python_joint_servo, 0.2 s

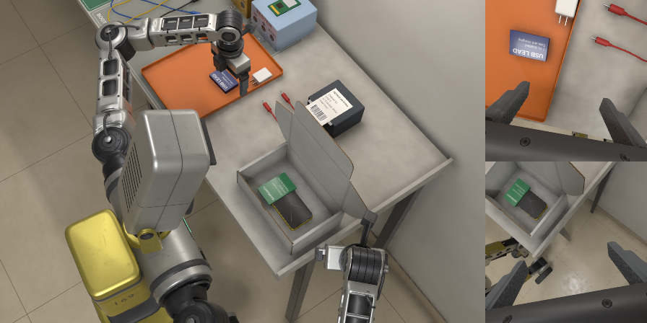R joints 110 70 -79 116 113 -88 -6, 388 -226 249, 22 36 -91, 84 -54 0, 110. L joints 100 71 -87 102 96 -101 41, 415 366 145, 0 0 -100, 17 -99 0, 97. Torso joints 383. Base. Camera -2 -502 1450, 22 42 -88, 88 -47 0
right.servo_j([1.915, 1.220, -1.382, 2.033, 1.976, -1.531, -0.098])
right.gripper.move(0.110)
left.servo_j([1.739, 1.240, -1.521, 1.777, 1.673, -1.764, 0.718])
left.gripper.move(0.097)
torso.move(0.383)
base.move(0.000, 0.000, 0.000)

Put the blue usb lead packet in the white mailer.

right.servo_j([1.914, 1.221, -1.382, 2.034, 1.975, -1.530, -0.098])
left.servo_j([1.725, 1.299, -1.586, 1.688, 1.621, -1.696, 0.569])
